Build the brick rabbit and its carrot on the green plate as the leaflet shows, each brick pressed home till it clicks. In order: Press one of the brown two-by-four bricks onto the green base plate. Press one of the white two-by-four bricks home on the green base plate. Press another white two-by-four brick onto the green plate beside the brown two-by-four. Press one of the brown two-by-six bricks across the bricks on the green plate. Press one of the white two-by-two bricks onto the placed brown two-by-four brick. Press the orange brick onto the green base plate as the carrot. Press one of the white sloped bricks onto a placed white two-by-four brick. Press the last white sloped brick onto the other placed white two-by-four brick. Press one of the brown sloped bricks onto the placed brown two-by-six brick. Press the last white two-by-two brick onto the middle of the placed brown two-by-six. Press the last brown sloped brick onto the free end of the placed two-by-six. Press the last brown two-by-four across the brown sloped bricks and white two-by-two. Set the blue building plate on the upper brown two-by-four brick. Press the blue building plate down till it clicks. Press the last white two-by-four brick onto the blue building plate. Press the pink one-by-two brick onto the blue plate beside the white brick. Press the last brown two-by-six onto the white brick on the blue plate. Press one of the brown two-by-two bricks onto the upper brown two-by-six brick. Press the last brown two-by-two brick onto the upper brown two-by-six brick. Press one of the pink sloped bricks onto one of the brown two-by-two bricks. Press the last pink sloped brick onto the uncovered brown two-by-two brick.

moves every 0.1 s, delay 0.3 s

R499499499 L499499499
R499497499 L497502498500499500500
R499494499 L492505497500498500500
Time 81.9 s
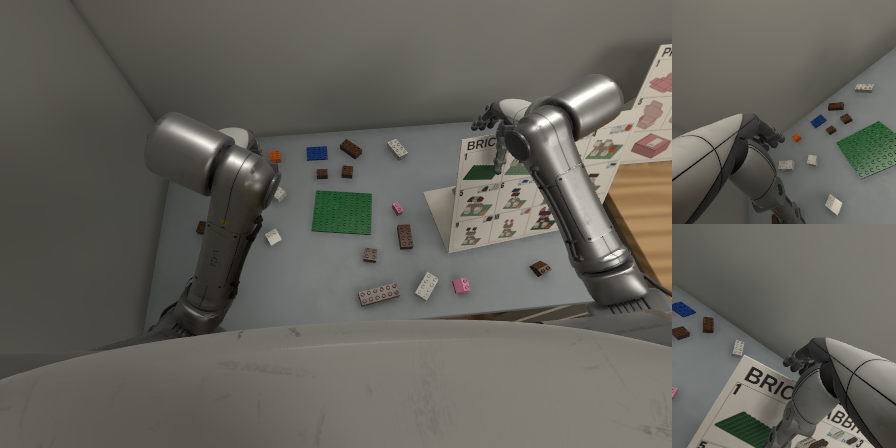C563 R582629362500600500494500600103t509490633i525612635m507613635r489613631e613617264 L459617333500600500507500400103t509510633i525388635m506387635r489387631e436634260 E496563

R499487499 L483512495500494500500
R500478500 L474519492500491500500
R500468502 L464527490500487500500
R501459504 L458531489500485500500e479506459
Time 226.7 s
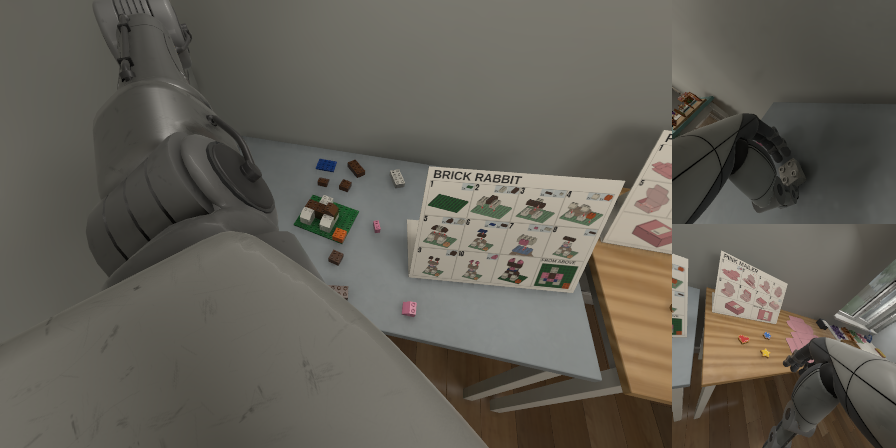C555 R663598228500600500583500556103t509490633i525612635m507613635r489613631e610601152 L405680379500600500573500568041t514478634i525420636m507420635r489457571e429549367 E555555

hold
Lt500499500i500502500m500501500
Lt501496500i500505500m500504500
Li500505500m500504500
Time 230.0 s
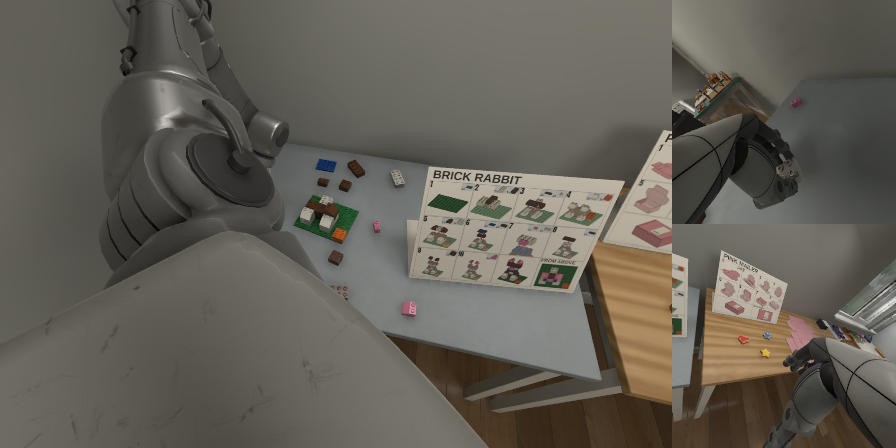C555 R663598228500600500583500556103t509490633i525612635m507613635r489613631e609601152 L444668383499600500559500581025t515471634i526430636m506430635r489453560e439543372 E555555

L554491505500493499500t505456480
L552491504500493500500t505456480e527507507
L550492504500493500500t505456480e528506506
L542496503500494500500t505456480e527507505
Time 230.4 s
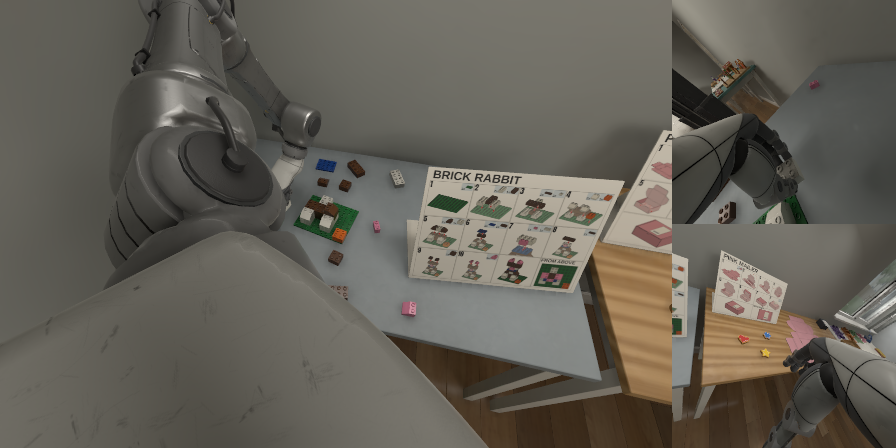C555 R663598228500600500583500556103t509490633i525612635m507613635r489613631e609601152 L466664385500600500551500586025t515471634i524429635m505430635r489453560e447544374 E555555

L532502502500495499500t504456480e520511503
L518508501t504456480
L508511499t504456480
L502509499500500500500t504456480
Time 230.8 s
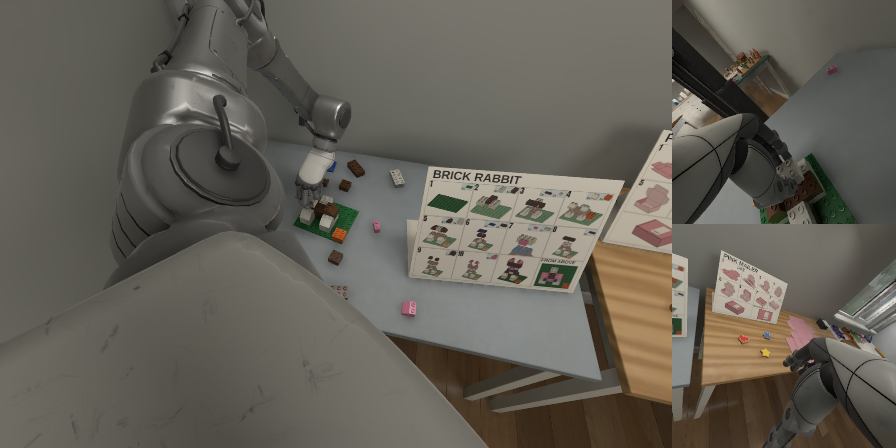C555 R663598228500600500583500556103t509490633i525612635m507613635r489613631e609601152 L484663387500600500543501590025t515471634i524430635m505430635r489453560e457547376 E555555

L500506499t504456480
Lt504456480
Lt503457480
Lt503457480
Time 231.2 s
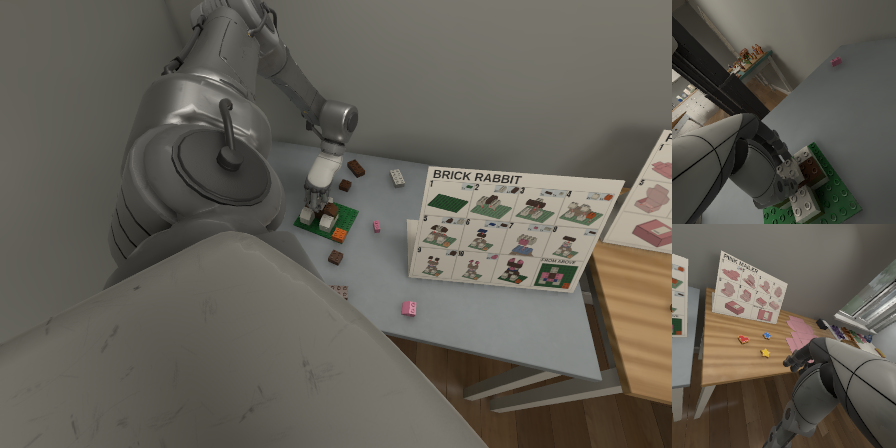C555 R663598227500600500583500556103t509490633i525612635m507613635r489613631e609601152 L486667387500600499542501591025t515471634i524430635m505430635r489453560e460551377 E555555

Lt503456480m501520491
Lt503456480
Lt503457480
Lt503456480
Lt502456480
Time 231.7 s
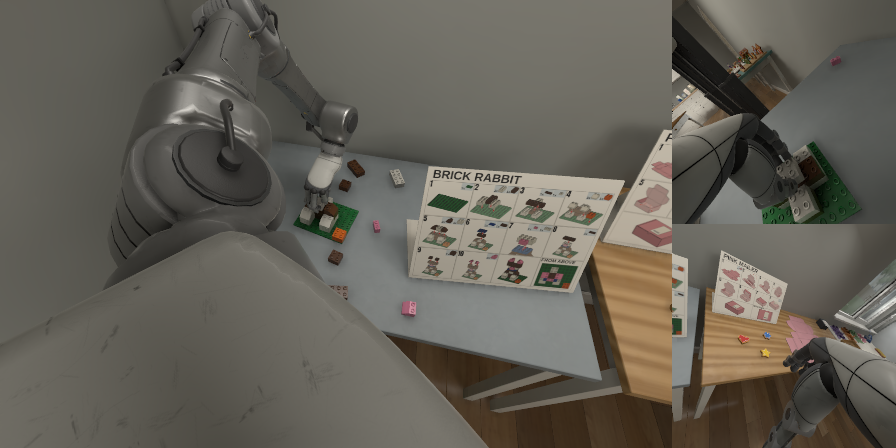C555 R663598228500600500583500556103t509490633i525612635m507613635r489613631e609601152 L486667387500600499542501591025t515471634i524430635m507430635r489453560e460551377 E555555

L500499499t502456480i498524491
L501500498t502456480
L503501497t502456480m498520491
L504502497501500500500t502456480
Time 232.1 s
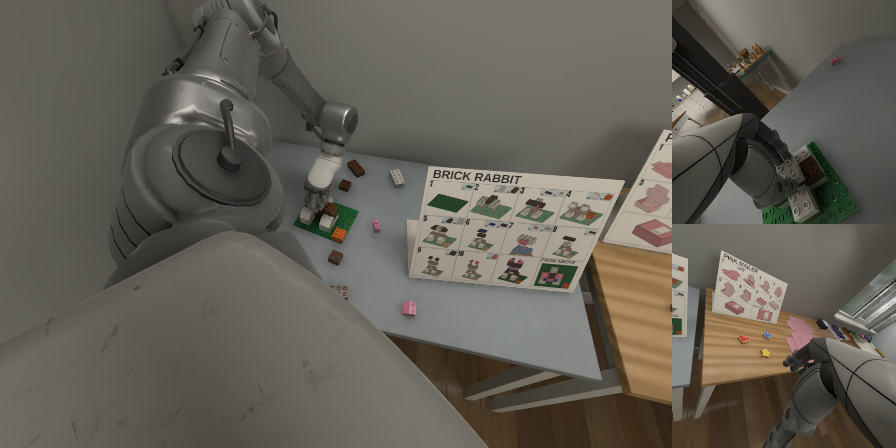C555 R663598228500600500583500556103t509490633i525612635m507613635r489613631e609601152 L486667387500600499542501591025t515471634i525430635m508430635r489453560e460551377 E555555

L504502497t502457480
L502501497t502457480
L500501498t502457480
L499501498t502456480
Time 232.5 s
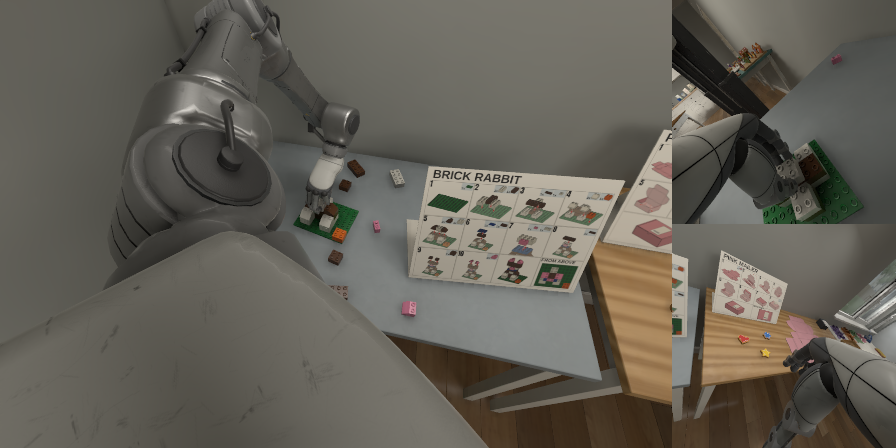C555 R663598228500600500583500556103t509490633i525612635m507613635r489613631e609601152 L488668386500600500542500591025t515471634i525430636m507430635r489453560e461551377 E555555

L499500497t502456480
L498500498500500501500t502456480
L498500500t502457480
L499501501t502457480
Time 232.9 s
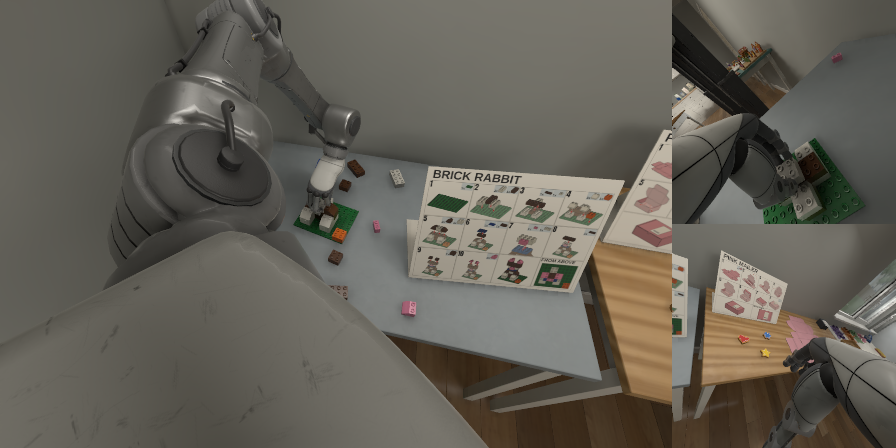C555 R663598228500600500583500556103t509490633i525612635m507613635r489613631e609601152 L488668386500600500542500591025t515471634i525430635m507430635r489453560e461552377 E555555

L501501502t502457480
L501501501t502457480
L501501499t502457480
L500503498t502457480
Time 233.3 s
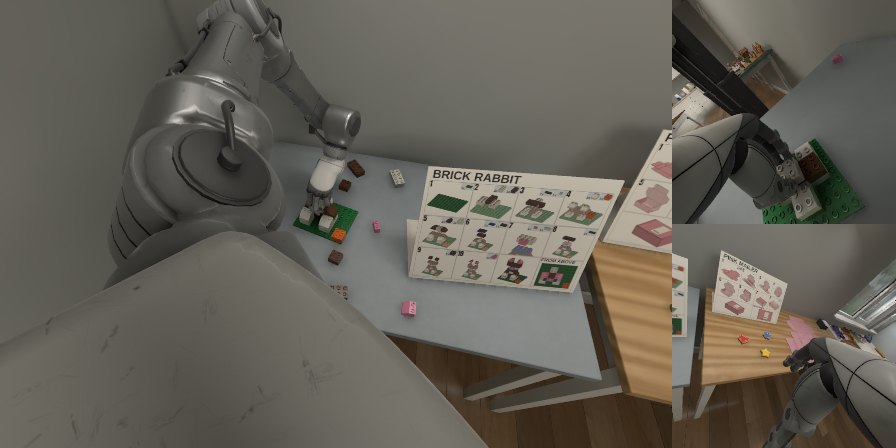C555 R663598228500600500583500556103t509490633i525612635m507613635r489613631e609601152 L487668386499600500542500591025t515471634i525430636m507430635r489453560e461552377 E555555

L499506498t502457480
L499509499t502457480
L499509499t502456480
Lt506456480m499520491
